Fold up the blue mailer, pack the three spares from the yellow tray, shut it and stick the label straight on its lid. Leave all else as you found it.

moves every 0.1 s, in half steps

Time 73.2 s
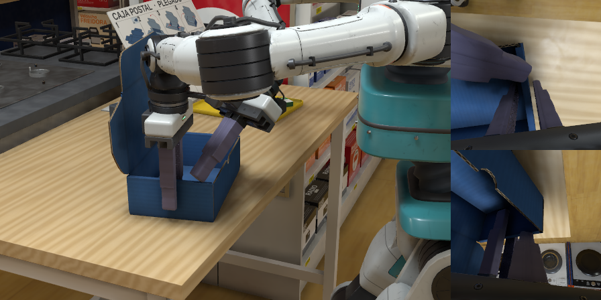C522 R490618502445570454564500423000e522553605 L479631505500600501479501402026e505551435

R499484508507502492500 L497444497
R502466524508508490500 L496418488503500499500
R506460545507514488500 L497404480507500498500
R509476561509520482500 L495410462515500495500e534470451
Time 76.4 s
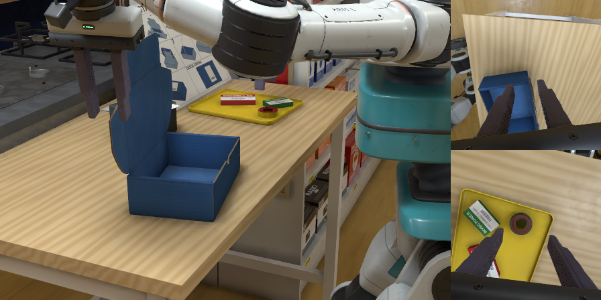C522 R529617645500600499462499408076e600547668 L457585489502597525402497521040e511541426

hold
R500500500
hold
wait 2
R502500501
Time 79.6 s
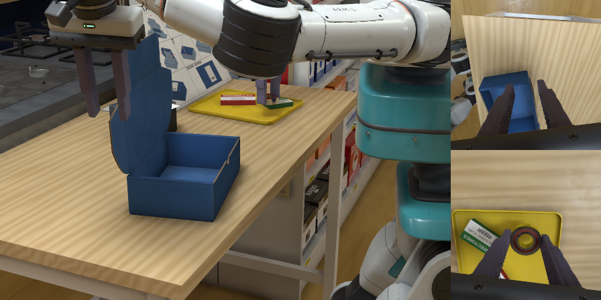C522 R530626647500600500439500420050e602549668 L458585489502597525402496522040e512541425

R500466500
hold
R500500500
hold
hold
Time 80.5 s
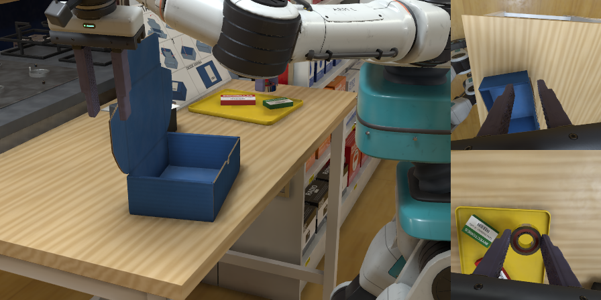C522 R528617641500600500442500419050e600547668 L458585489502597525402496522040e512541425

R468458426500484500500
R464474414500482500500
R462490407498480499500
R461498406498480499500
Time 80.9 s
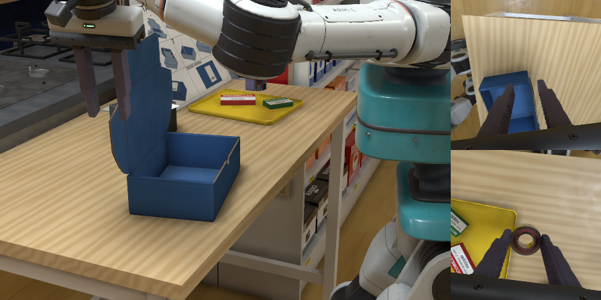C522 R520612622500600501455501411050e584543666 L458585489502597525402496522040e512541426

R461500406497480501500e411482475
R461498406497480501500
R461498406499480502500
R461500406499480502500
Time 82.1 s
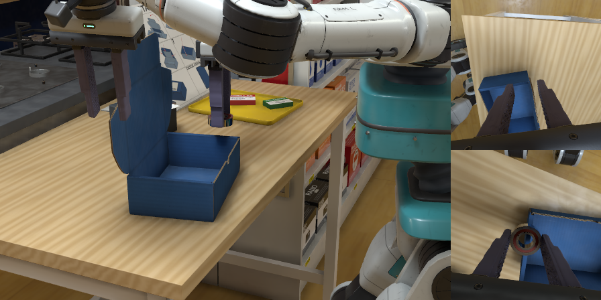C522 R500612558501600500478500402050e531538628 L458585489502597525402496522040e512541425

R475498401e458494412
R477498402e464502409
R478500404e471506412
R481500420e481500425
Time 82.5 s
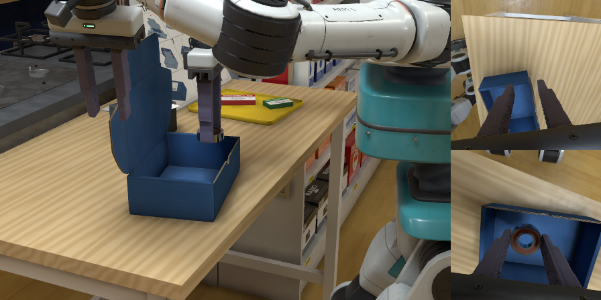C522 R495612536501600500478500402050e523538608 L458585489502597525402496522040e512541425

R486500441e489502445
R492498469
hold
hold
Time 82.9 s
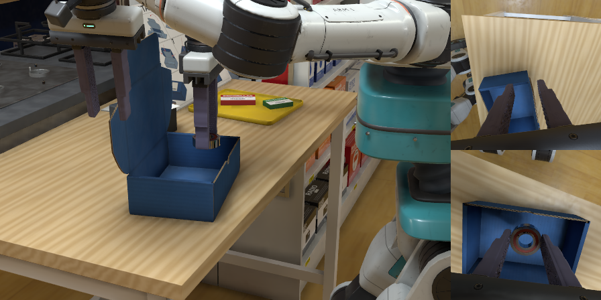C522 R494612530500600500478500402050e522538600 L458585489502597525402496522040e512541426

R499500502
hold
hold
R497522503
R495548502
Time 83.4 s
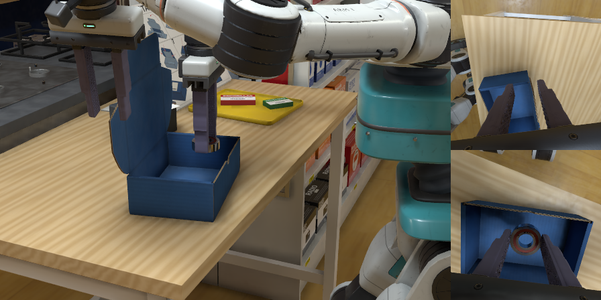C522 R493616531500600500478500402050e522540600 L458585489502597525402496522040e512541425

R496566500
R498574499
R500566500
R502550501
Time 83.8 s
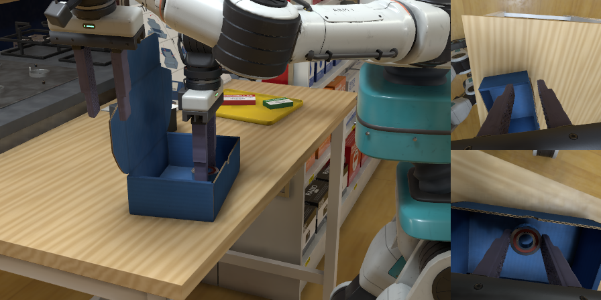C522 R493631531500600500478500402050e521548599 L458585489502597525402496522040e512541425

R500536500e500512496
R500528500
R500516500
R500510500500498500516
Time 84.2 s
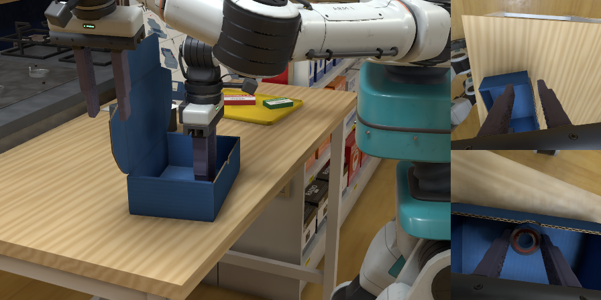C522 R493636531500600500478500402050e521551598 L458585489502597525402496522040e512541425

R500504500
hold
hold
hold
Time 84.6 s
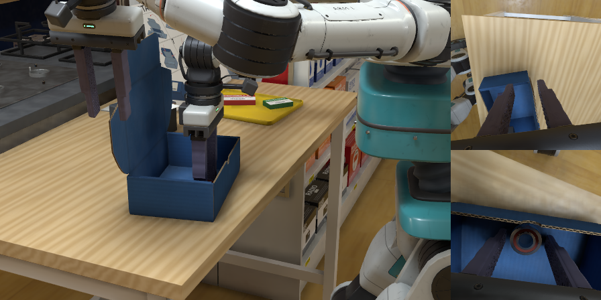C522 R493637531500600500479500402066e521551598 L458585489502597525402496522040e512541425

hold
R500494500
R500470500
R499442502
R501420509
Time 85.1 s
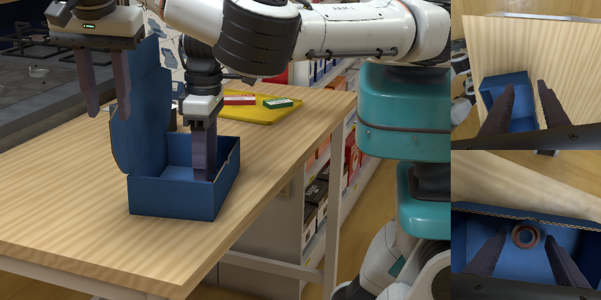C522 R493630531500600500479500402066e521548599 L458585489502597525402496522040e512541425

R503410520
R505426549e512454547
R506454579e519468569
R508478597e528482585
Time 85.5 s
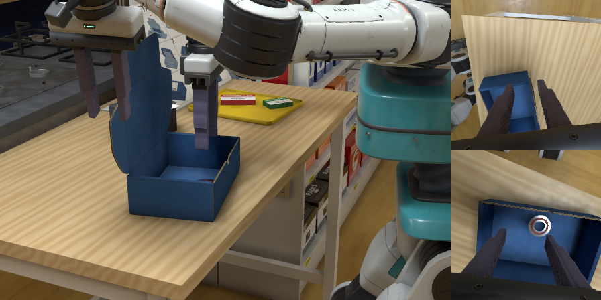C522 R494614541499600500479500402066e524539610 L458585489502597525402496522040e512541425

R509492602
R508496603
R508496603
R510498604
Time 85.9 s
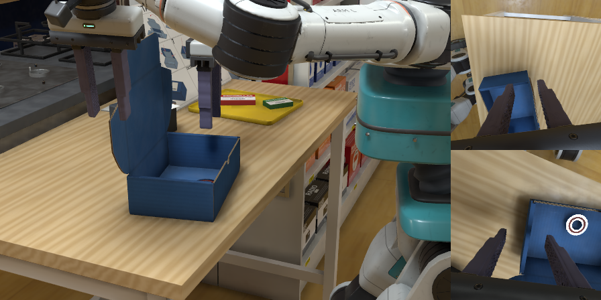C522 R495613564500600499479499402066e532538630 L458585489502597525402496522040e512541425

R510498604503500499505e553496574
R512498603e557494569
R517496603
R528498600503492499500
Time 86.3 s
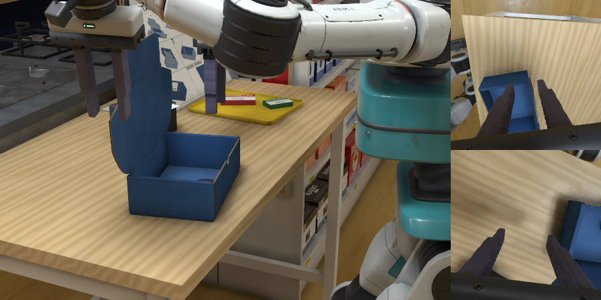C522 R498612587500600500479499402071e545538646 L458585489502597525402496522040e512541425

R538500598501482498500
R544500593500478500500
R549500591500478500500
R552500590503478499500e585502541
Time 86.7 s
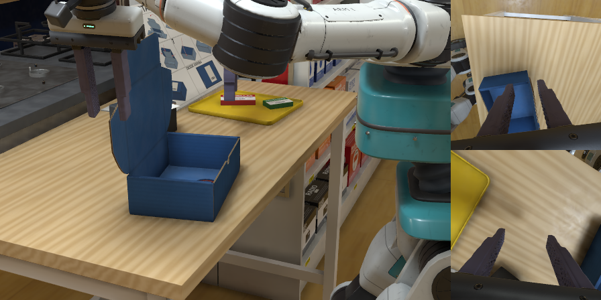C522 R507612609499600499494499400071e564541659 L458585489502597525402496522040e512541425

R549502591503478499500
R549500591501478498500
R551500592501480498500
R551500592503480499500
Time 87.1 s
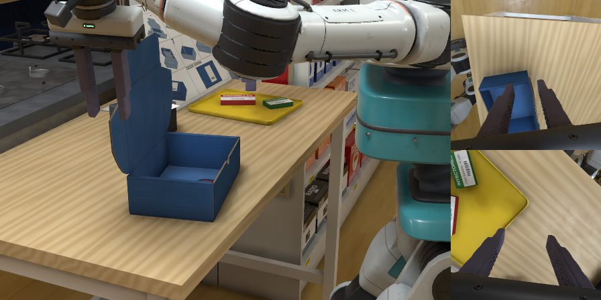C522 R518612629500600499511499401071e584543666 L458585489502597525402496522040e512541425

R549500591502478501500
R549504591500476500500
R549508591501478498500
R550512589503478499500
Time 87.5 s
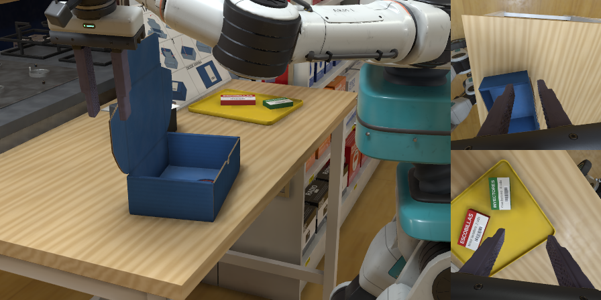C522 R529613650499600499528499404071e602547668 L458585489502597525402496522040e512541425

R547516586503480499500
R539518572501484498500
R529516554500488500500
R515508527502492501500
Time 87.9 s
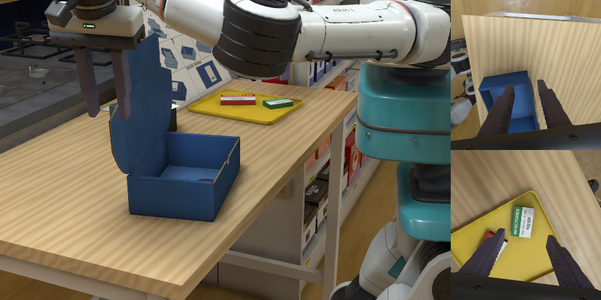C522 R538617666500600499540499408071e613549666 L458585489502597525402496522040e512541425

hold
hold
hold
R499524502500500500504
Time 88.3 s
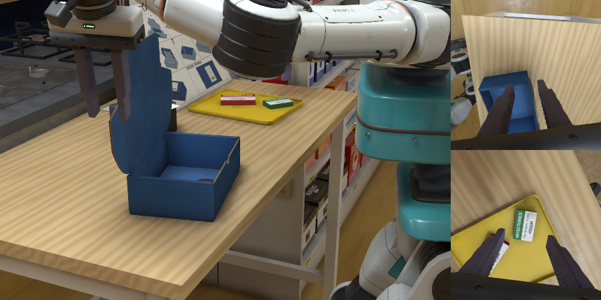C522 R538617666500600500541500409071e614549666 L458585489502597525402496522040e512541426

R499548504
R499558504
R497556501
R499548502
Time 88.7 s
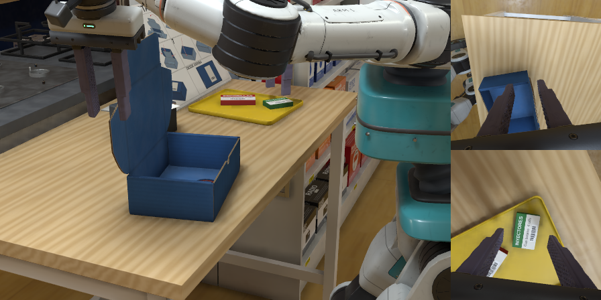C522 R538628667500600500541500409075e612549667 L458585489502597525402496522040e512541426

R499542502
R500534500
R501526498
R500514500
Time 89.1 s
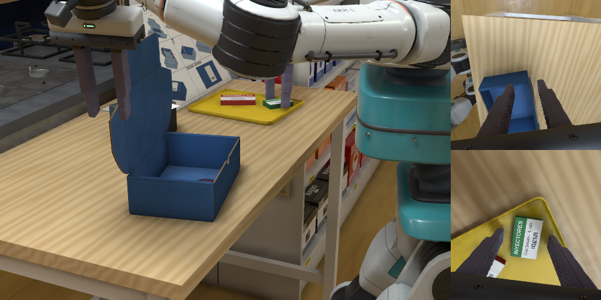C522 R538636667500600500541500409075e611550667 L458585489502597525402496522040e512541426

hold
hold
R502498501500500500460
R500498500500500500460
R500500500500500500460
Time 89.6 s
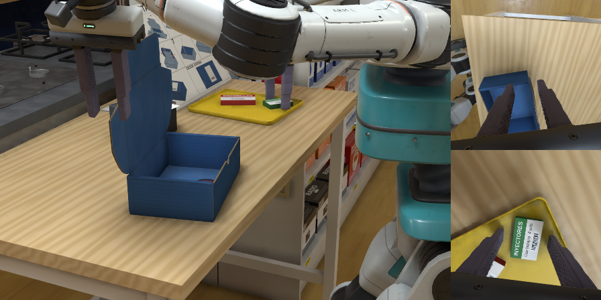C522 R538637667500600500541500409075e611550667 L458585489502597525402496522040e512541426

hold
R500500500500500500462
hold
R500496500
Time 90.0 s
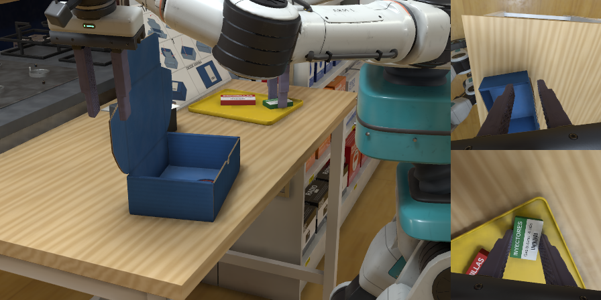C522 R538637667500600500541500409044e611550667 L458585489502597525402496522040e512541426

R500474500
R500450500
R500440500
R500444500
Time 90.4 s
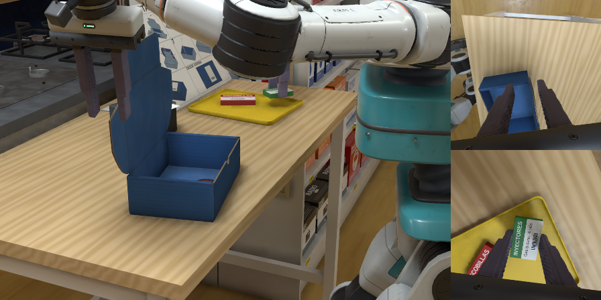C522 R538628667499600500541500409044e613549666 L458585489502597525402496522040e512541426

R500466500
hold
hold
hold
hold
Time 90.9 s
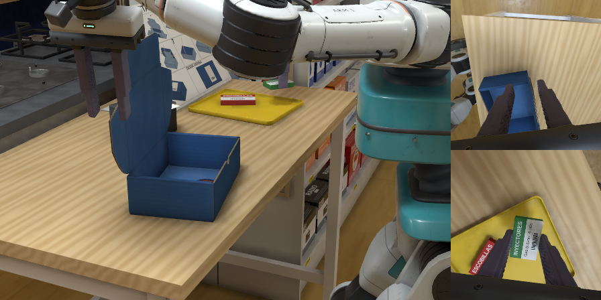C522 R538623667500600500541500409044e613549666 L458585489502597525402496522040e512541426

R490476486500504500500
R482452468500508500500
R470448444501512498500
R460458425501518498500
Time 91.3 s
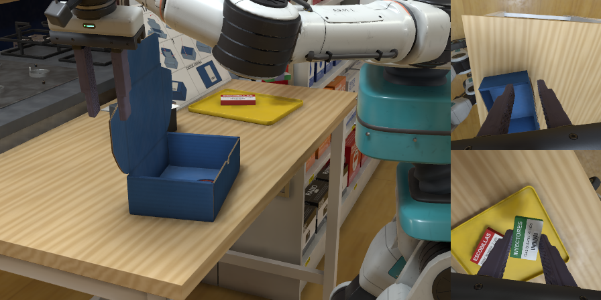C522 R534615660500600500536500407044e609548667 L458585489502597525402496522040e512541426

R453476414500520500500
R451492409497522501500
R451500409498522499500
R449500408500522500500e419490495
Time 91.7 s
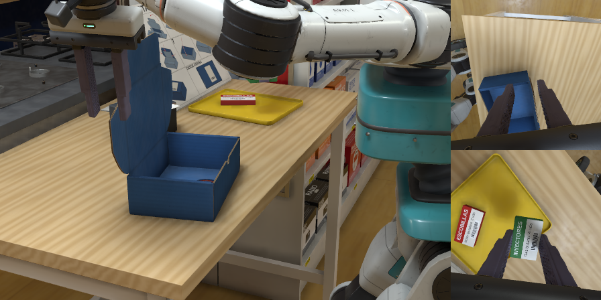C522 R524612640500600501520500402044e593547668 L458585489502597525402496522040e512541426

R450500406499522502500e416488490
R452498407497522501500e416492485
R451500409498522499500e410492477
R449500408499522502500
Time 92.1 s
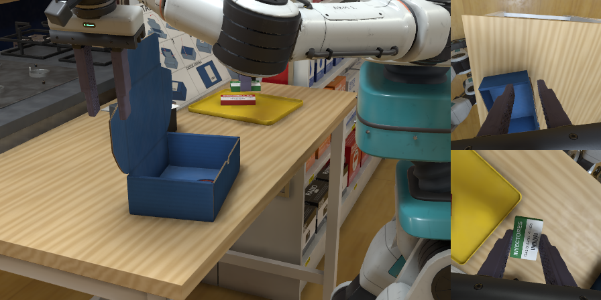C522 R513612620501600500503500400044e573545664 L458585489502597525402496522040e512541425

R449498408499522502500
R451498409497522501500
R452500407499522502500
R452500405499520502500e421490444
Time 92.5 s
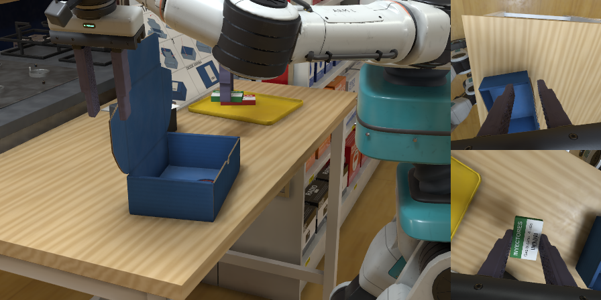C522 R502612599500600500486500401044e553544653 L458585489502597525402496522040e512541426

R457500405499514502500
R461498404499508502500
R466500402
R470500399
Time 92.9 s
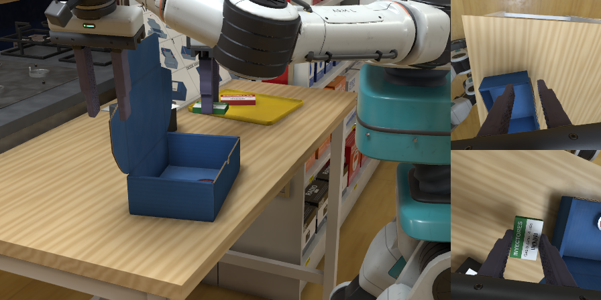C522 R494612577500600501479501402044e537543638 L458585489502597525402496522040e511541426

R472500400
R473502400e452498418
R472502400e457494411
R472500400e464496409
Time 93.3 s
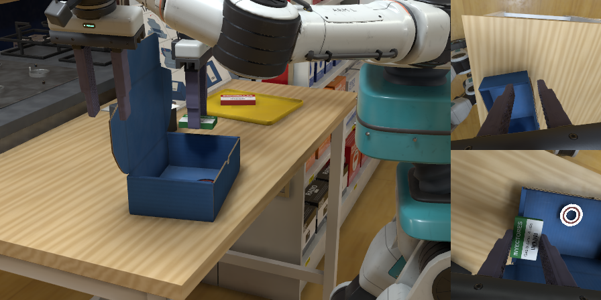C522 R488612555500600501479501402044e526543619 L458585489502597525402496522040e512541426

R472500400
R470500399
R470500399
R472500404
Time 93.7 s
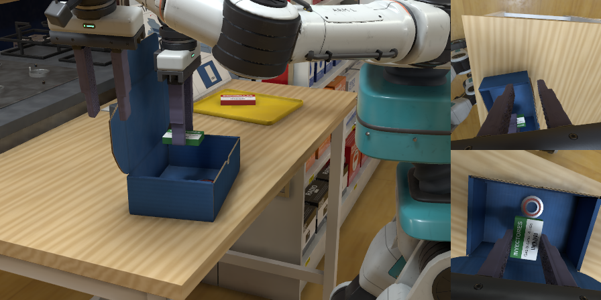C522 R482612532501600501479501402044e521544595 L458585489502597525402496522040e512541426

R477500421
R481500442
R489500468
hold
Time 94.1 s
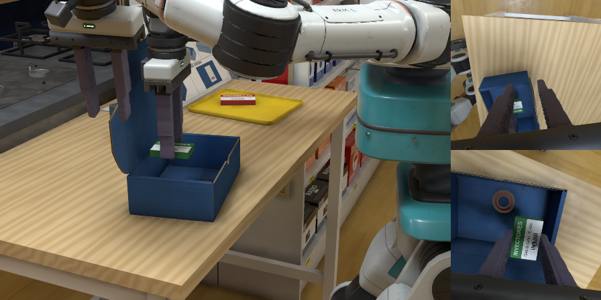C522 R479612519500600501479501402044e521545580 L458585489502597525402496522040e512541426

hold
hold
hold
hold
R500522500500502500500e500506500
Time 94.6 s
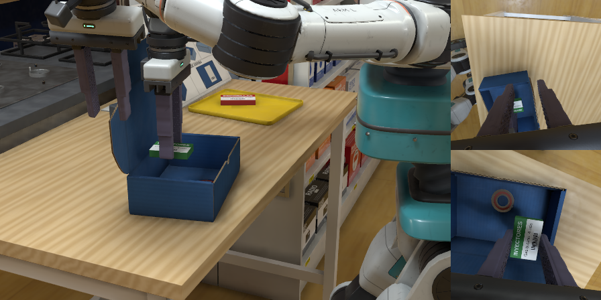C522 R478612518500600500479500402044e521545580 L458585489502597525402496522040e512541426

R500548500e499516497
R500568500
R500574500
R500566500
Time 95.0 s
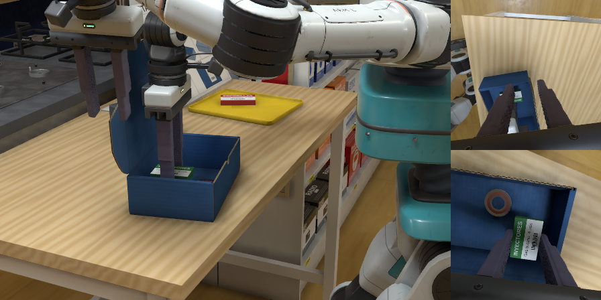C522 R478626519500600500478500402044e521551580 L458585489502597525402496522040e512541426

R500550500
R500536500
R498528499
R500520500
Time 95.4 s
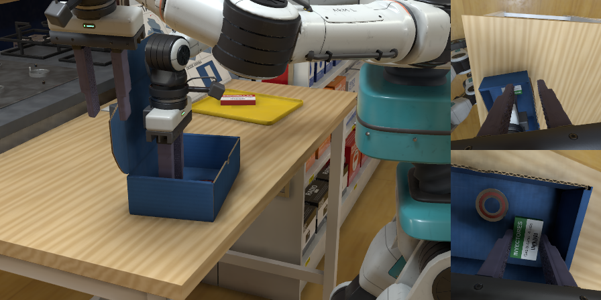C522 R478635519500600500478500402044e522557579 L458585489502597525402496522040e512541426

R500510500500500500516
hold
hold
hold
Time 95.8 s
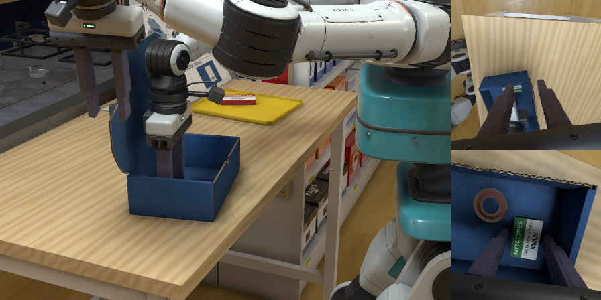C522 R478637519500600500478500402060e522558578 L458585489502597525402496522040e512541426

R500496500
R500472500
R499442502
R501416509e494450515
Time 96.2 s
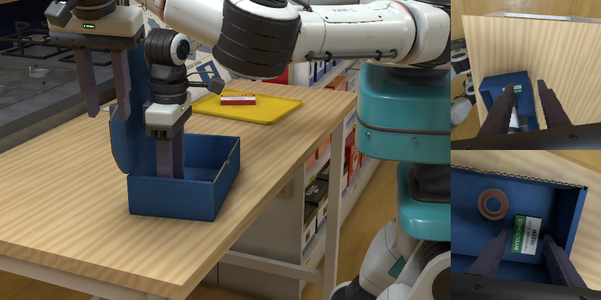C522 R478630519500600500478500402060e521554580 L458585489502597525402496522040e512541426

R507408520e496444528 Le500498500
R516428549e496458562
R523456579e500474592 Le500504500
R525478597e507482605
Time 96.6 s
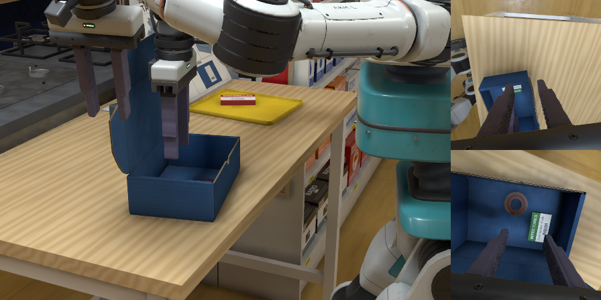C522 R480615526499600500478500402060e521544593 L457585489502597525402496522040e512541425

R528494600
R530498603
R530498603
R530500603
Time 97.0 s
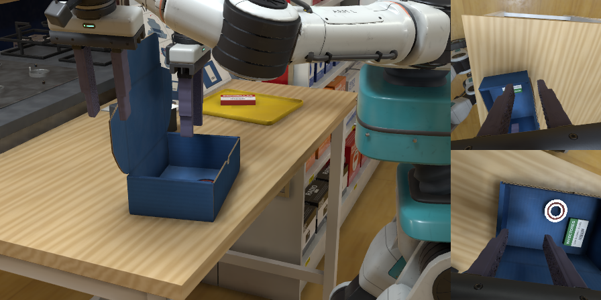C522 R487613551499600500478499402060e525544617 L458585489502597525402496522040e512541426

R530500603e542496588
R530500603e547496584
R530500603501500498519e553498580
R530500603e559498576
